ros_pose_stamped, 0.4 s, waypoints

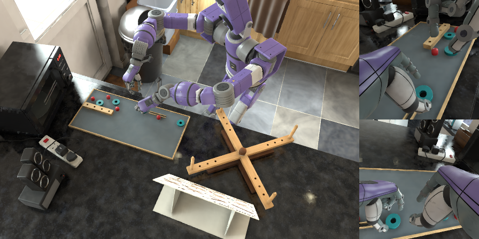R 597 -180 143, 0 30 -95, 100 2 0, 16, tips 15 25 125, 15 68 125, 6 44 74, -10 40 66. L 598 -131 47, -7 -42 -91, -99 16 0, 31, tips 15 -15 124, 15 -79 126, 6 -44 74, -10 -40 66. Base. Camera 1072 738 1345, -37 -43 -82, -77 64 1
right_pose: {position: {x: 0.5973, y: -0.1803, z: 0.1432}, orientation: {x: -0.691, y: -0.707, z: -0.108, w: 0.108}}
right_gripper: {position: 0.0156}
right_thumb: {thumb_x: 0.0145, thumb_y: 0.0254, thumb_z: 0.1248}
right_index: {index_x: 0.0153, index_y: 0.0682, index_z: 0.1251}
right_middle: {middle_x: 0.0064, middle_y: 0.0437, middle_z: 0.0744}
right_ring: {ring_x: -0.0099, ring_y: 0.0403, ring_z: 0.0662}
left_pose: {position: {x: 0.5983, y: -0.1309, z: 0.0473}, orientation: {x: 0.632, y: -0.744, z: 0.140, w: 0.164}}
left_gripper: {position: 0.0314}
left_thumb: {thumb_x: 0.0153, thumb_y: -0.0149, thumb_z: 0.1244}
left_index: {index_x: 0.0153, index_y: -0.0790, index_z: 0.1256}
left_middle: {middle_x: 0.0065, middle_y: -0.0435, middle_z: 0.0738}
left_ring: {ring_x: -0.0099, ring_y: -0.0403, ring_z: 0.0661}
base: {forward: 0.0000, left: 0.0000, turn_left: 0.000}

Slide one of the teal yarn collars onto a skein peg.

right_pose: {position: {x: 0.5975, y: -0.1803, z: 0.1430}, orientation: {x: -0.691, y: -0.707, z: -0.108, w: 0.108}}
right_gripper: {position: 0.0157}
right_thumb: {thumb_x: 0.0147, thumb_y: 0.0253, thumb_z: 0.1248}
right_index: {index_x: 0.0152, index_y: 0.0679, index_z: 0.1250}
right_middle: {middle_x: 0.0062, middle_y: 0.0434, middle_z: 0.0742}
right_ring: {ring_x: -0.0099, ring_y: 0.0404, ring_z: 0.0661}
left_pose: {position: {x: 0.5984, y: -0.1310, z: 0.0215}, orientation: {x: 0.633, y: -0.743, z: 0.140, w: 0.164}}
left_gripper: {position: 0.0311}
left_thumb: {thumb_x: 0.0154, thumb_y: -0.0147, thumb_z: 0.1244}
left_index: {index_x: 0.0153, index_y: -0.0791, index_z: 0.1255}
left_middle: {middle_x: 0.0065, middle_y: -0.0435, middle_z: 0.0739}
left_ring: {ring_x: -0.0099, ring_y: -0.0405, ring_z: 0.0660}
